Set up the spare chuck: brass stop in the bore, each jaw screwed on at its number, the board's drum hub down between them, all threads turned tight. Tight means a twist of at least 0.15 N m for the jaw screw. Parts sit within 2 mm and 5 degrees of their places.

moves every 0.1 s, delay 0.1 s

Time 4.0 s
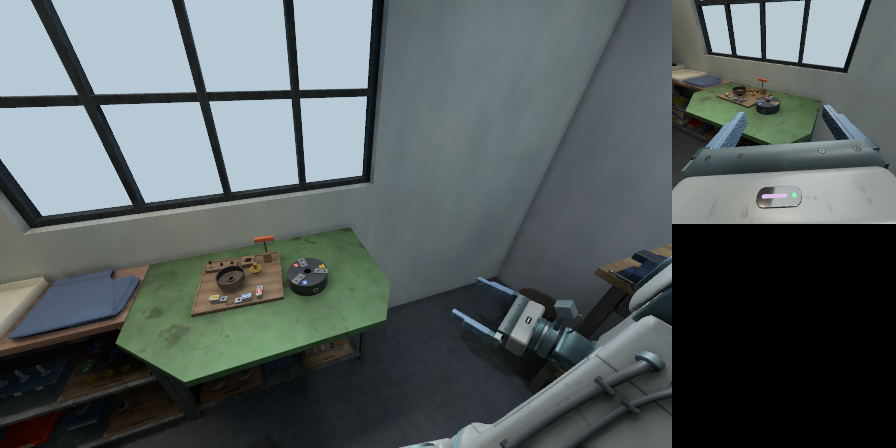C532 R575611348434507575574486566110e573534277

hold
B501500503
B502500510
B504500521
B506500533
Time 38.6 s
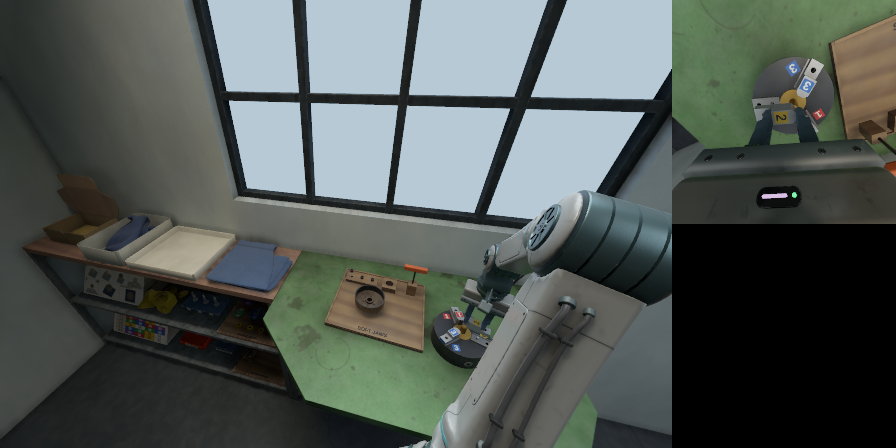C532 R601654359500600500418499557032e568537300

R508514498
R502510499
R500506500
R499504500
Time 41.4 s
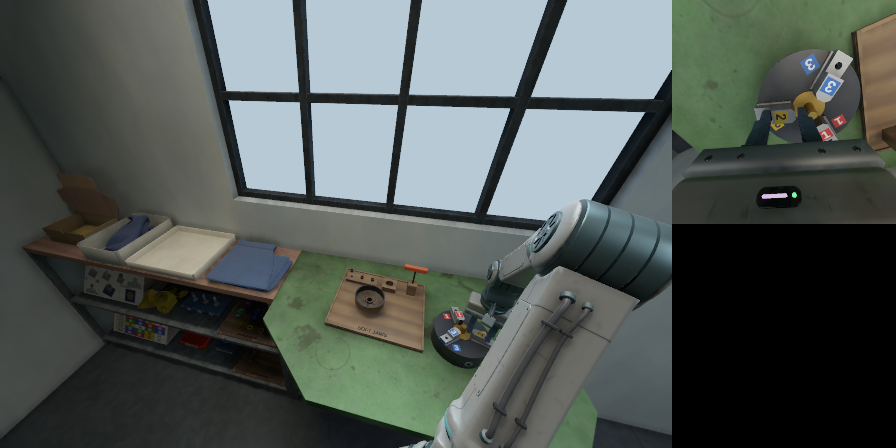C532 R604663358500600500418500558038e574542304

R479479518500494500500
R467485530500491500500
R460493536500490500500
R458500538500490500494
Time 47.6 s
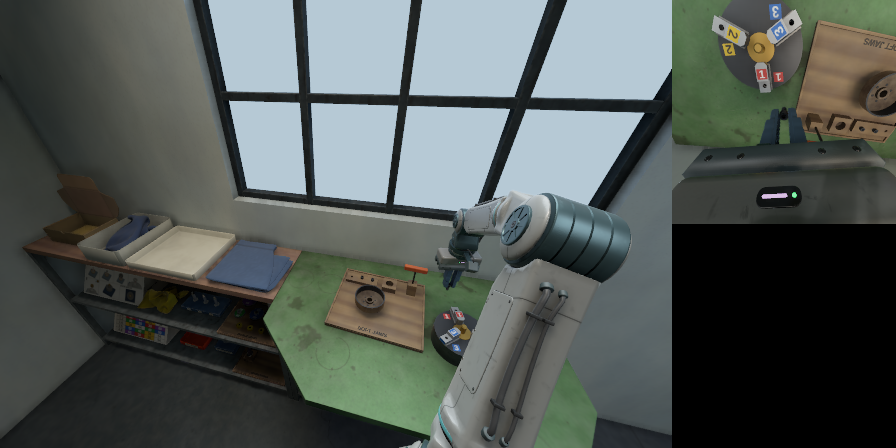C532 R591645386500600500400500507012e569544312

R518531487e516510502
R508526495
R502518499
R499510500
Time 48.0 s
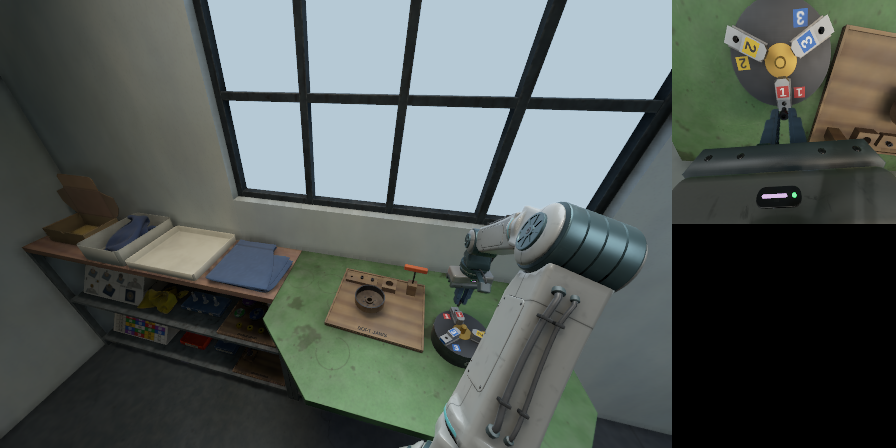C532 R598656380500600500400500509012e575547311

R499506500
R500503500
hold
R500500500
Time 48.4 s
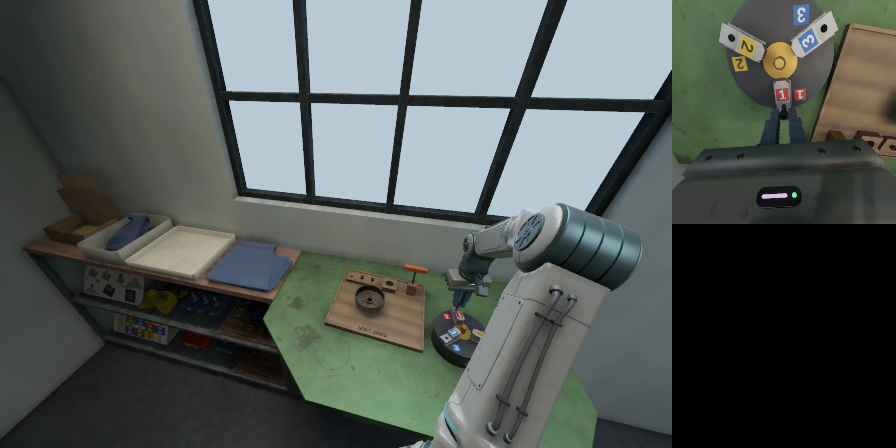C532 R598659381500600500400500509012e576548312

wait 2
R500501500
R500502500
R500504500
R500505500
R500506500
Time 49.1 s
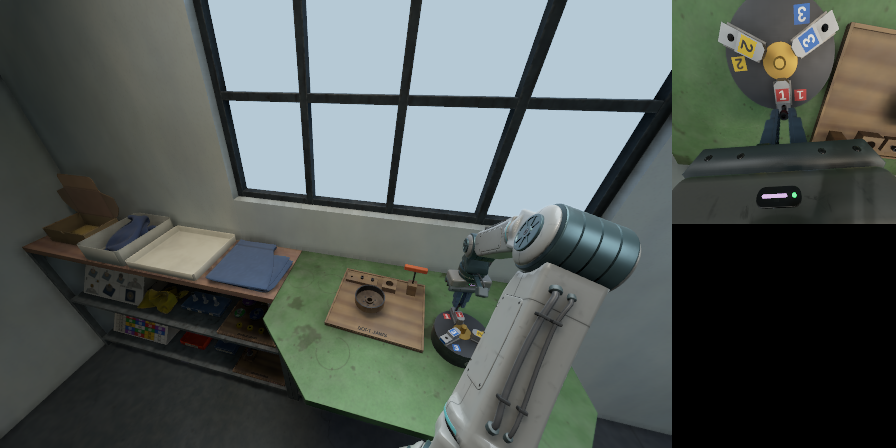C532 R598660381500600500400500509012e576548313

R500506500
R500506500
R500506500
R500506500
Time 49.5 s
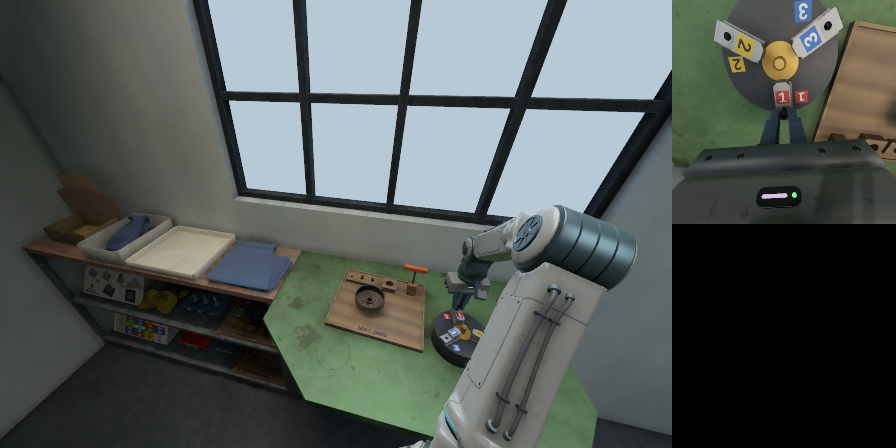C532 R598662381500600500400500509012e577549314

R500505500
hold
hold
hold
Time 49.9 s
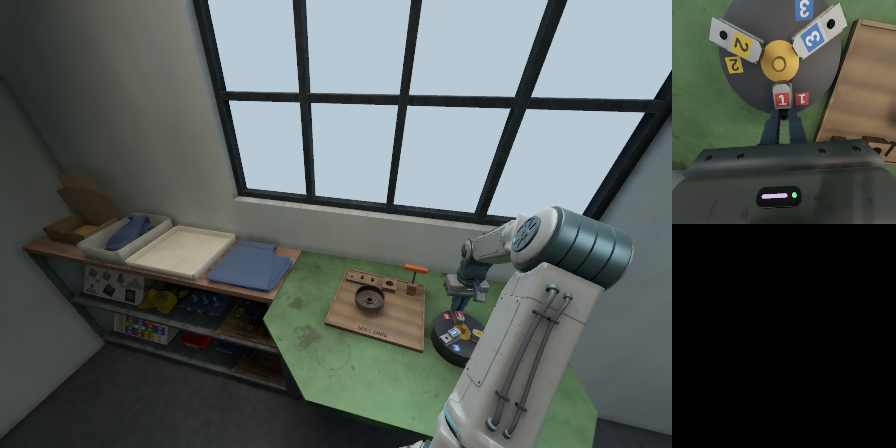C532 R598664381500600500400500509012e577550315

R500499500500501500510
R500499500500500500508
hold
R500500500500500500500
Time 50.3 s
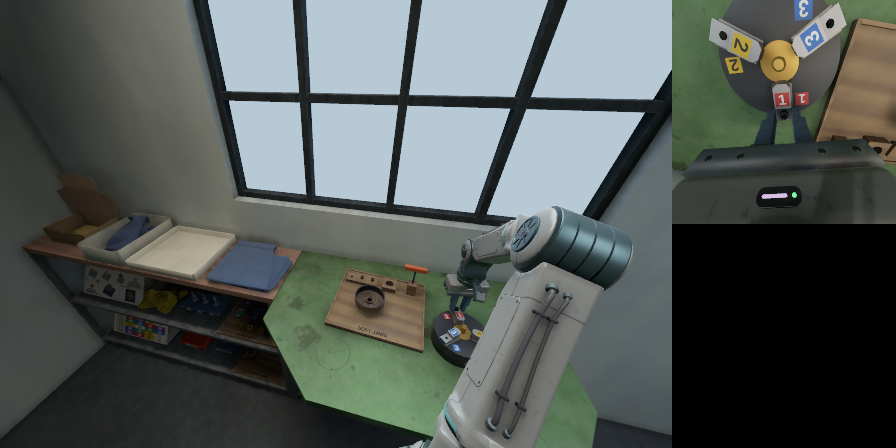C532 R598664381500600500400500509021e577550315

R500497500
R500488500
R497476502500501500500
R492463505500503500500
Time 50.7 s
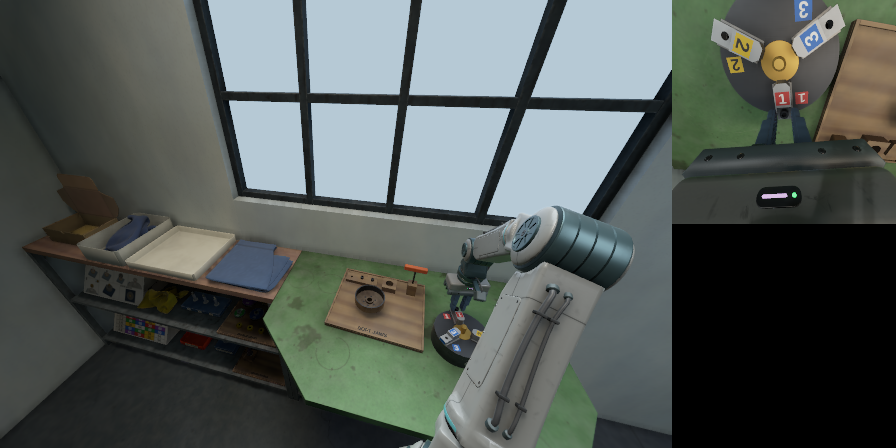C532 R598663381500600500400500509020e576549314

R483458511500507500500
R471462520500511500500
R461473527500515501503
R456485531500518501500
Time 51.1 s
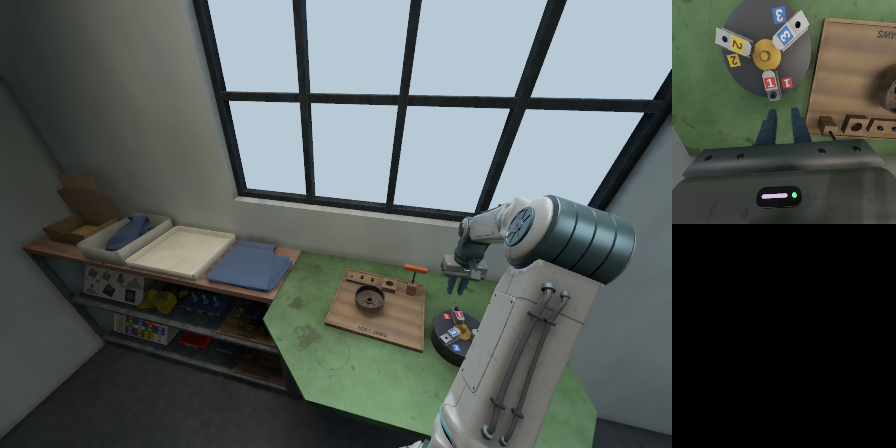C532 R591647385501600500402500518020e569544312

R454493532500519500500
R453498533500519500500
R452500533500519501500e482511524
R453501533500520501500e482513525
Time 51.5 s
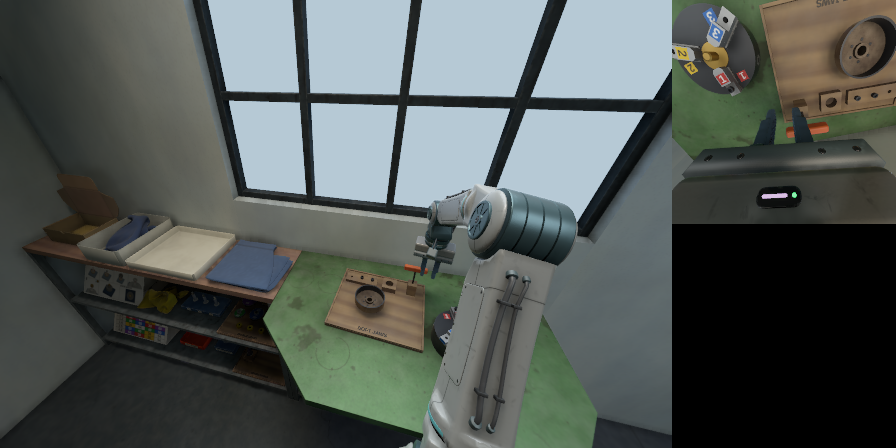C532 R573642398500600500410500543023e560545320

R453501533500520500500e479514525
R453503533500519500500
R454509532500518500500
R459520530501517500500
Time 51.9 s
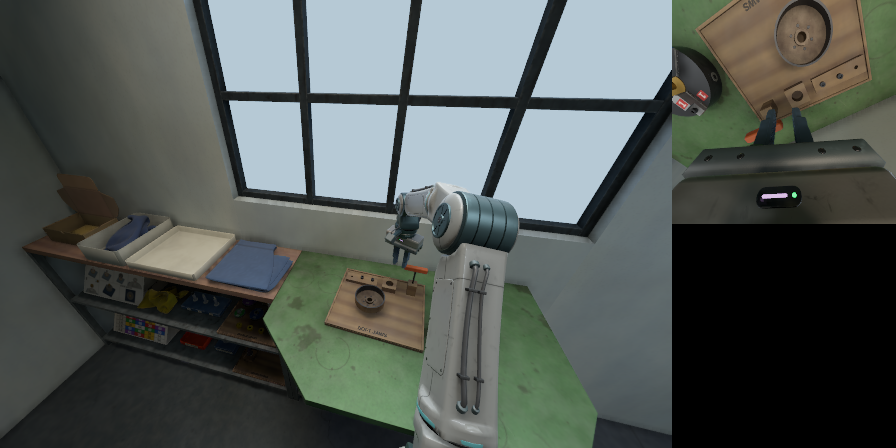C532 R553643412500600500425500567023e552551331

R465532525501515500500
R475543518501511500500
R484546511500507500500
R492541506
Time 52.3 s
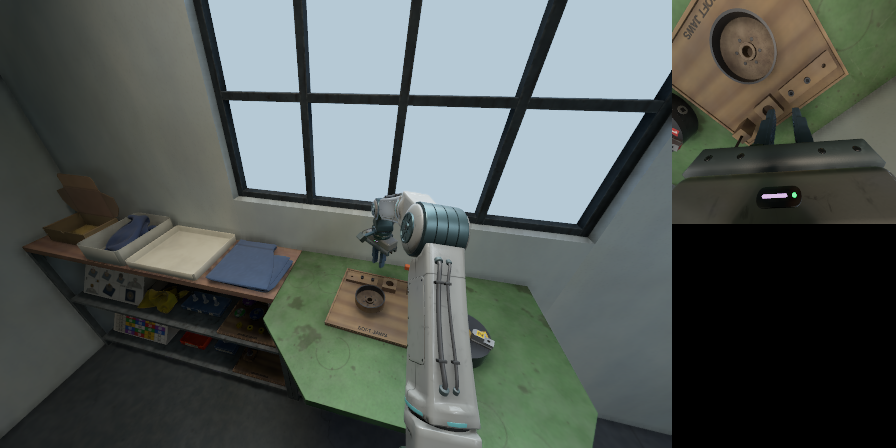C532 R539655422500600500441500581023e544561342

R497530503
R500519500
R500511499
R500506500
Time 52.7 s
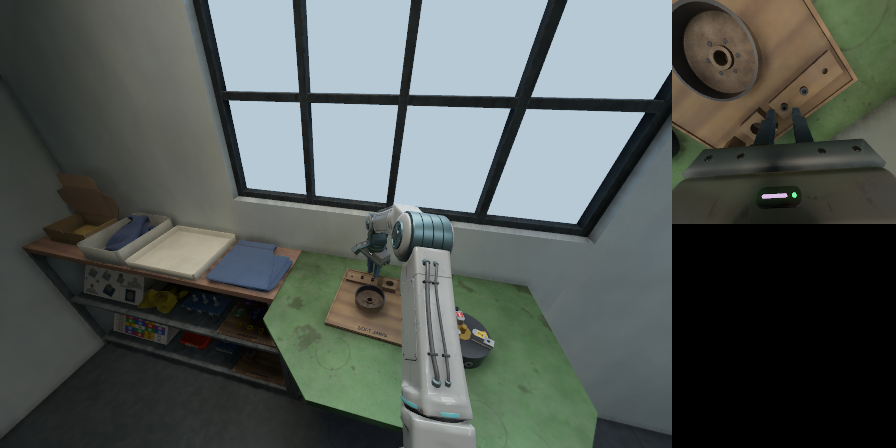C532 R536669424500600500444501583023e542568347

hold
R500501500
hold
hold
hold
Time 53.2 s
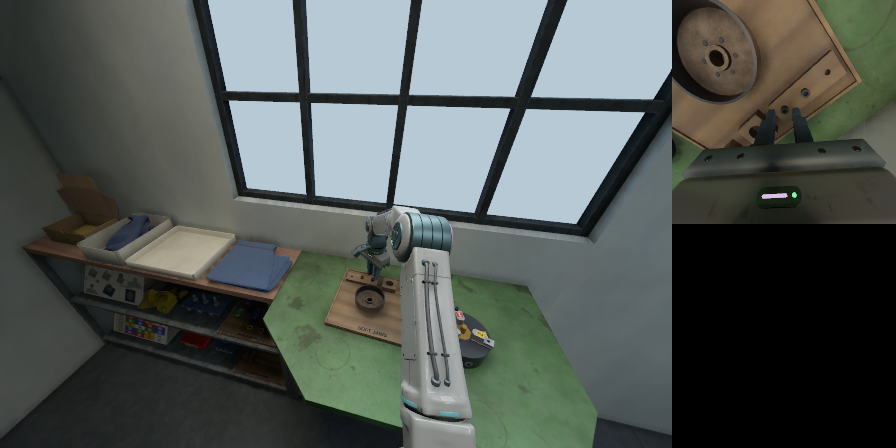C532 R536670424500600500443500582023e542569347

R501505501
R501510502
R501513501
R501512500
R500508500
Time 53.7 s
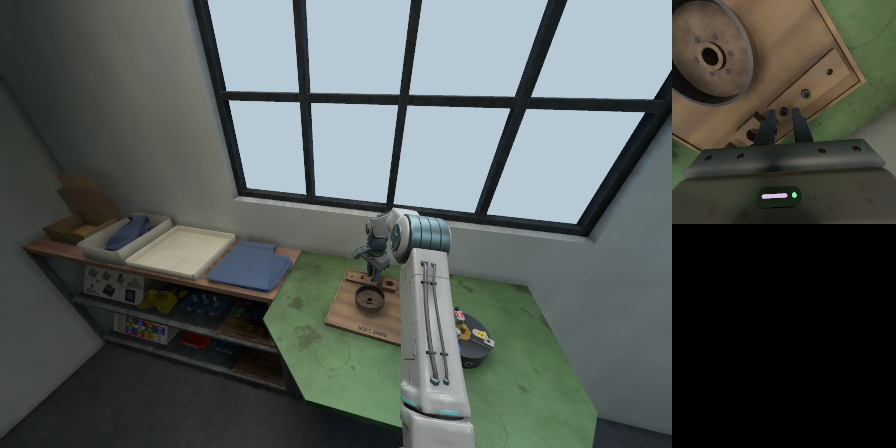C532 R537674424500600500443500582023e542571348

hold
R500500500
hold
hold
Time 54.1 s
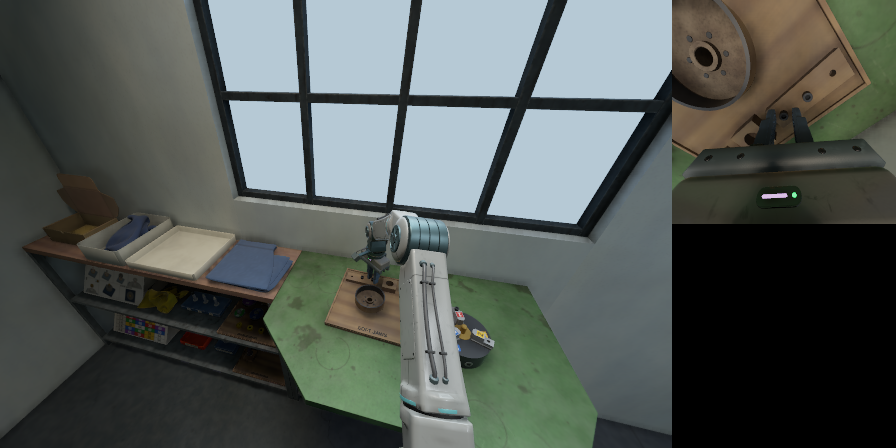C532 R537676425500600500443500582023e542572349

hold
R500500500500501500477
hold
hold
hold
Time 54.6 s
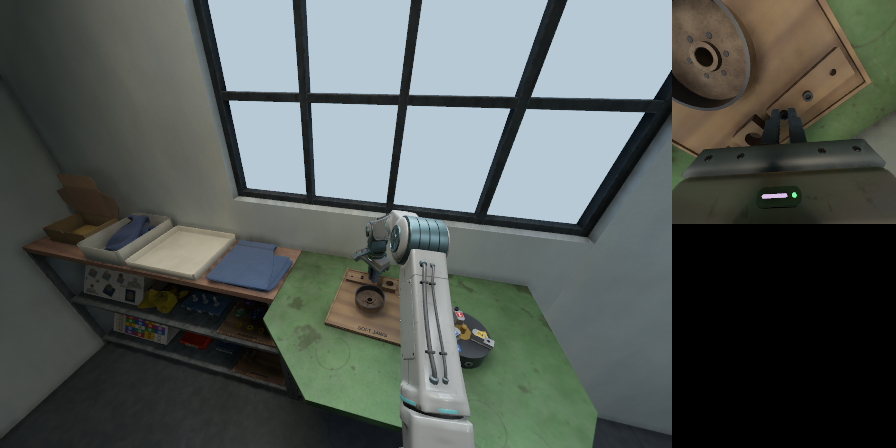C532 R537676425500600500444500583011e542572349

R500495500
R500486500
R504476493
R512469482500501500500e510472480
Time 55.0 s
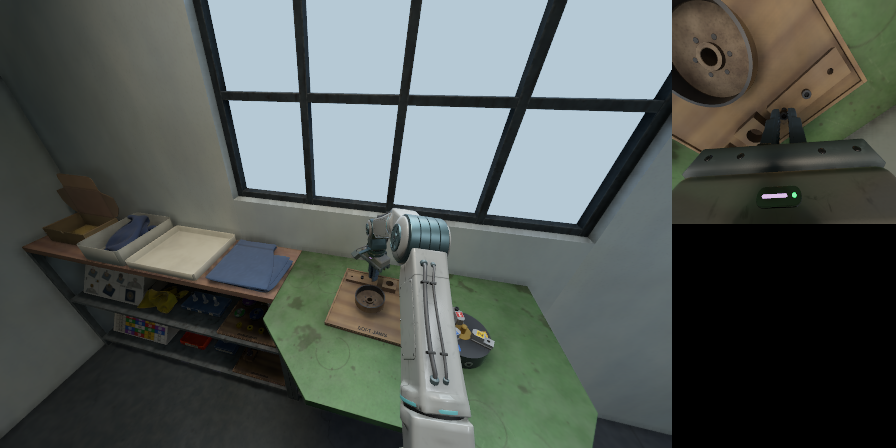C532 R537672424500600500444500583011e542571348

R520470469500502500500
R527476460500503501500
R529484455500503500500
R531488453500503500500
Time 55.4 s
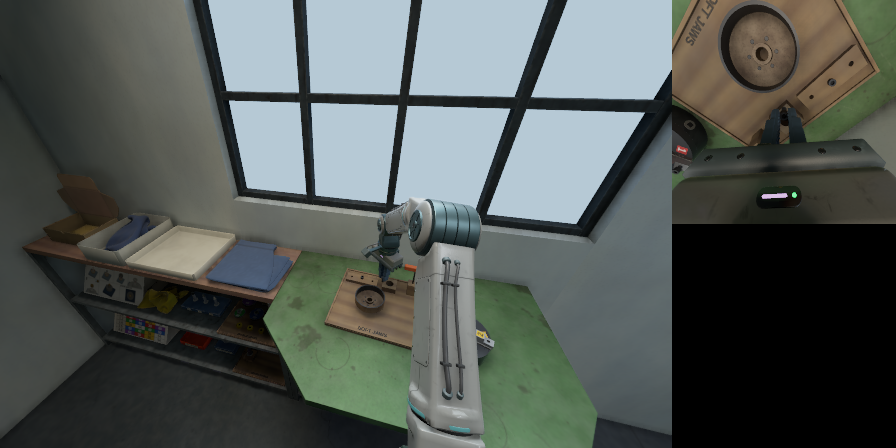C532 R546661411500600501447499584011e547557338

R531489453499503500500
R532490453499504500500
R531490453499504500500
R531490452499503500500
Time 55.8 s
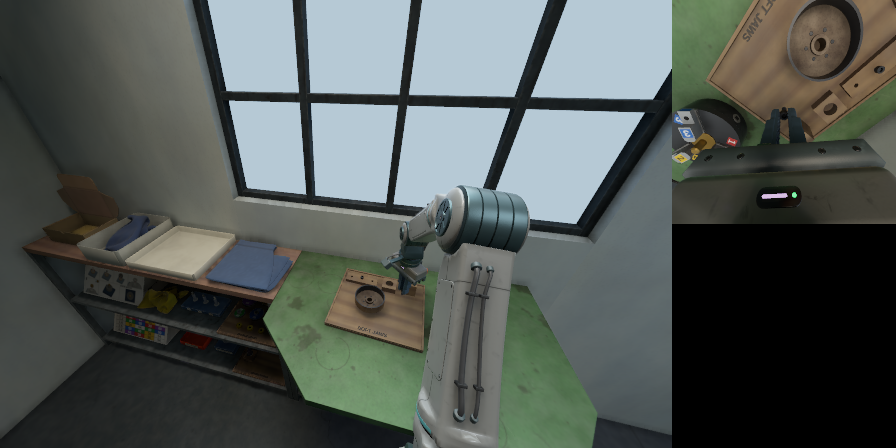C532 R558657391500600500451500587011e551545324

R531490452500503500500
R531491453500503500500
R531493454500503500500e507485467
R531496454499503500500
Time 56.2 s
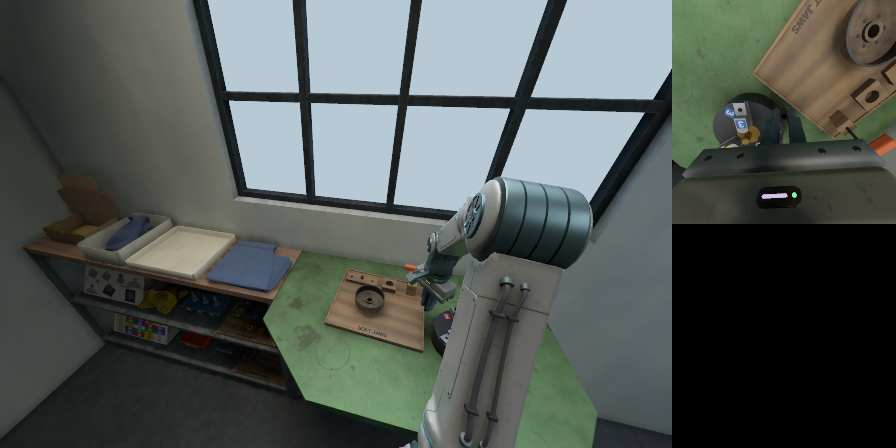C532 R571653372500600501454499589011e553537309

R526503460499503500500
R518511472
R510514486
R504513494500501500500
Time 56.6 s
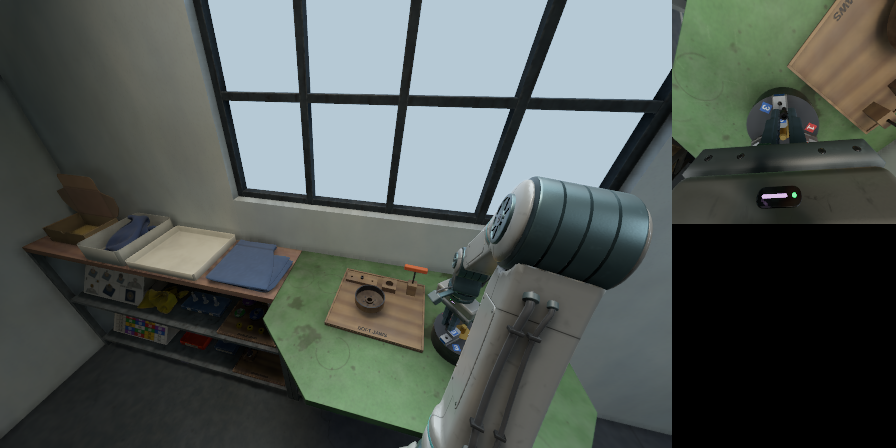C532 R581655357500600500457500590011e556533300

R501509499
R500505500
R500503501
hold
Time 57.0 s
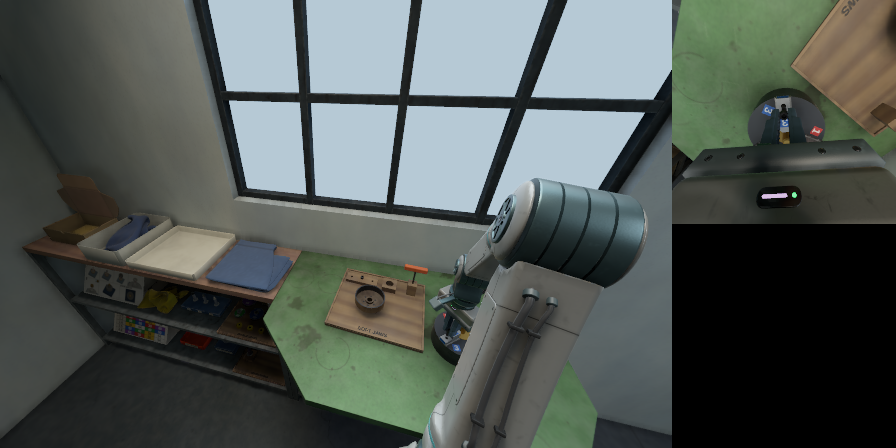C532 R581658357500600500458500591011e557534302

R500501500
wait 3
R500500499
R500502499
R500504499
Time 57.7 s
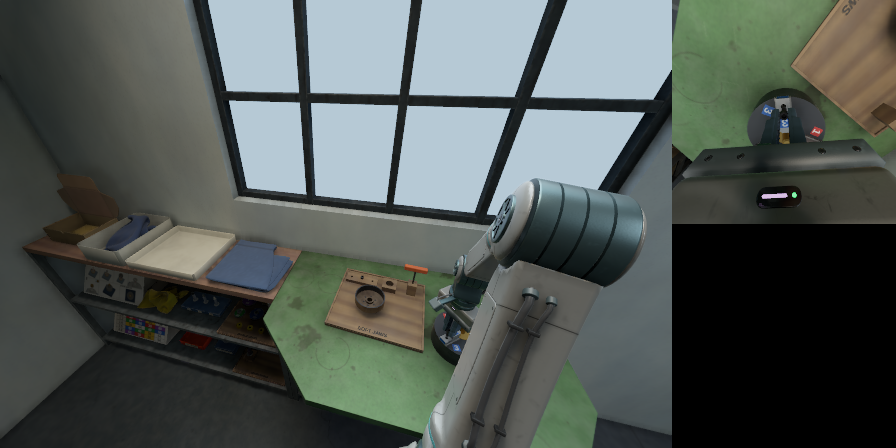C532 R581659357500600500458500591011e557535302

R500506499
R500506500
R500506500
R500506500
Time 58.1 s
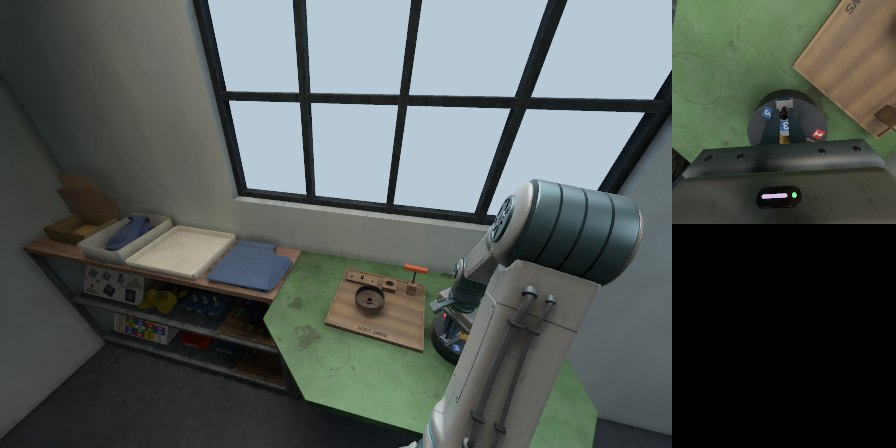C532 R581661356500600500458500591011e558535303

R500506500
R500506500
R500505500
hold
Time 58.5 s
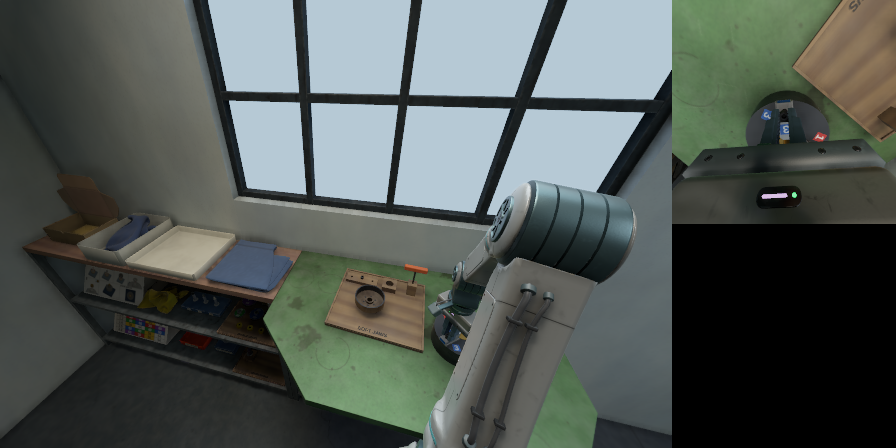C532 R581664356500600500458500591011e559536305

hold
R500500500500500500510
R500500499500500500509
hold
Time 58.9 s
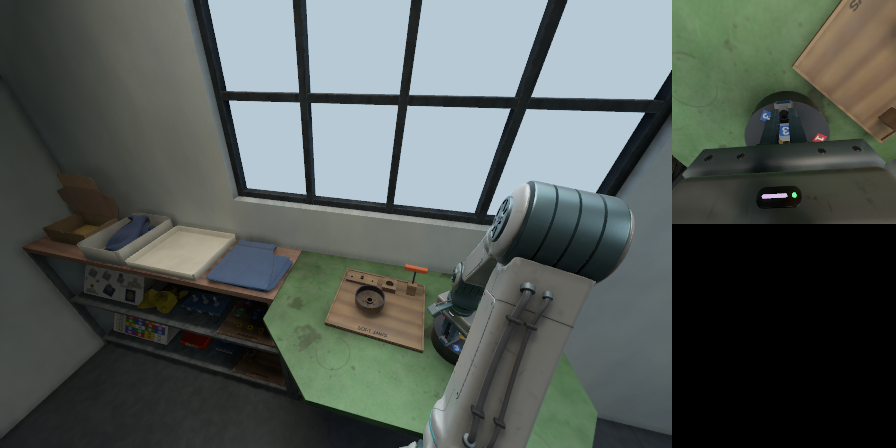C532 R581664356500600500458500591021e559537305

R500500500
R500497501
R500489501
R495482507500502500500
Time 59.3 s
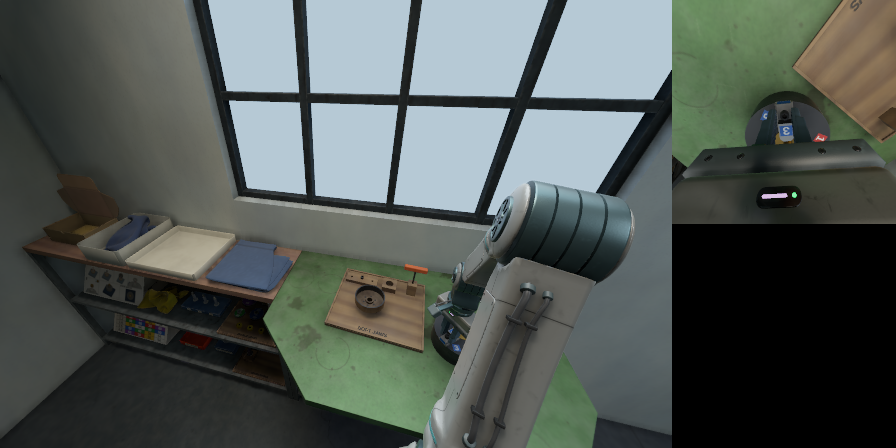C532 R581664356500600500458500591020e559536305

R485479519500507500500
R475483531499511500500
R469491539500514500500
R467498543500515500503
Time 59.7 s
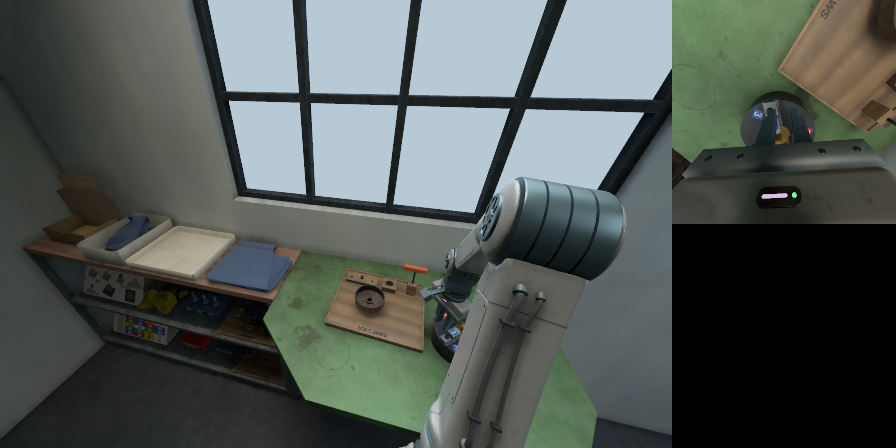C532 R576656363500600500466500594020e554535305

R467503544500515500500
R466504544500515500500e490514528
R466504543501516500500
R466504543501516500500
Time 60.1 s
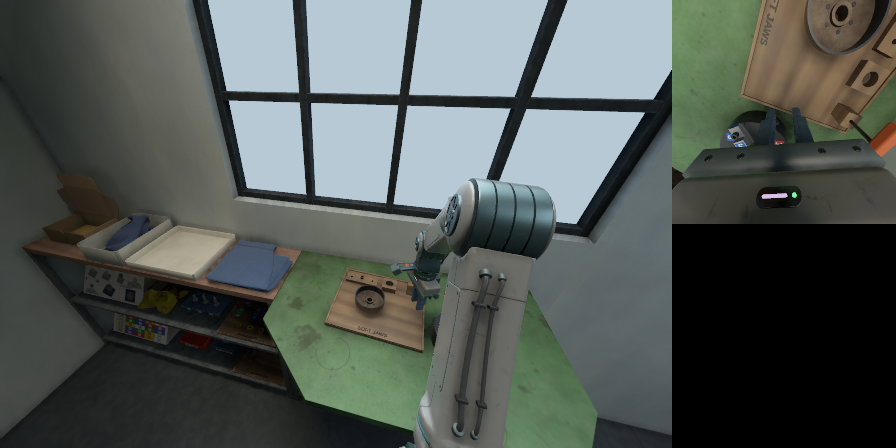C532 R562657381500600500487501599023e549540316

R466504544500515500500
R466504544500515501500
R467504543501515501500
R467505543501516500500
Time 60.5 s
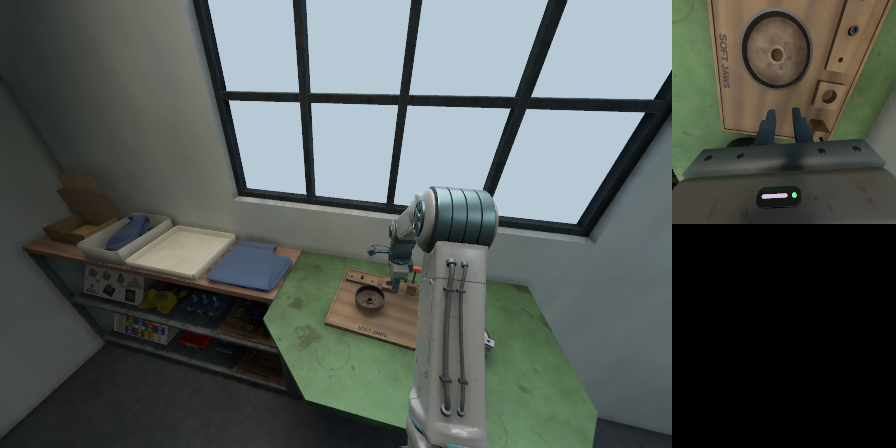C532 R548658399500600499510501600023e543548328

R466506543500515500500
R467508543500515500500
R469511540501514500500
R474514533501512500500
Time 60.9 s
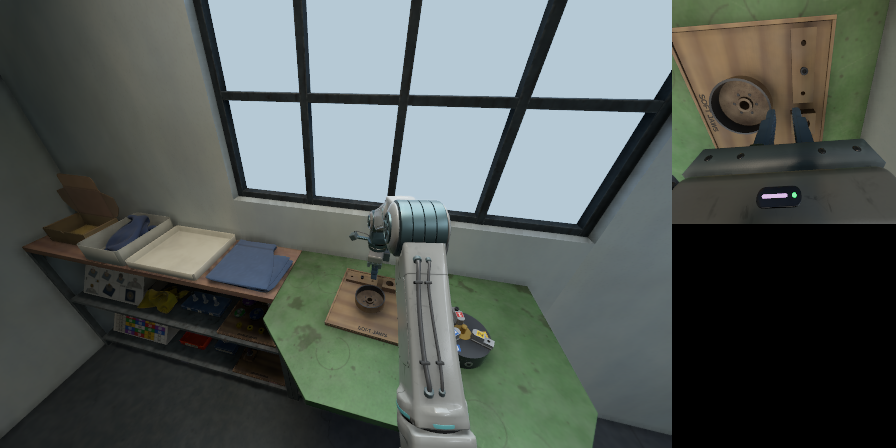C532 R534661417500600499531501595023e534559340

R483518522501508500500
R492518512501504500500
R497513504
R499508501
